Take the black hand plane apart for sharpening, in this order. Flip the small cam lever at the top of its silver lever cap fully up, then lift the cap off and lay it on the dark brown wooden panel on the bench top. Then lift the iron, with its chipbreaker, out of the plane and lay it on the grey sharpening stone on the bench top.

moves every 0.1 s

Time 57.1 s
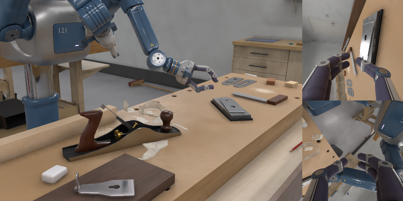C517 R466536520507550587446429545024t500479645i512520646m488521647e405463517 L562573542593537499463593495013t500516645i512485647m488486646e468484577

hold
hold
hold
hold
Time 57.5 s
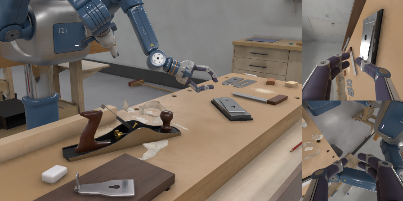C517 R466536520507550586446429545024t500479645i512520646m488521647e405463517 L562573542593537499463593495013t500516645i512485647m488486646e468484577

hold
hold
hold
hold
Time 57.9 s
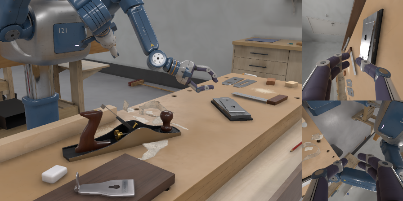C517 R466536520507550587446429545024t500479645i512520646m488521647e405463517 L562573542593537499463593495013t500516645i512485647m488486646e468484577

hold
hold
hold
hold
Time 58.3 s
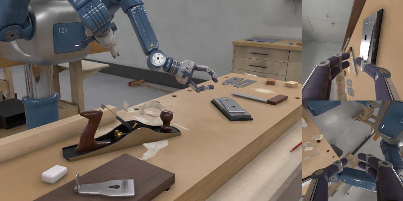C517 R466536520507550587446429545024t500479645i512520646m488521647e405463517 L562573542593537499463593495013t500516645i512485647m488486646e468484577

done
